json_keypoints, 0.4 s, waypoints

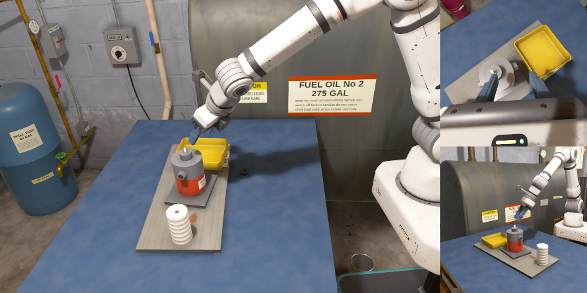R 660 -100 193, 44 -36 -82, -64 -77 -1, 57. Camera 592 709 679, 2 -84 -55, -99 4 -9
{"arm": {"points": [606.8, -57.3, 291.5, 684.4, -70.5, 193.0, 634.8, -129.8, 192.1]}}

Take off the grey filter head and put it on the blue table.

{"arm": {"points": [632.7, -29.5, 286.7, 723.6, -50.7, 201.9, 676.3, -111.8, 201.8]}}
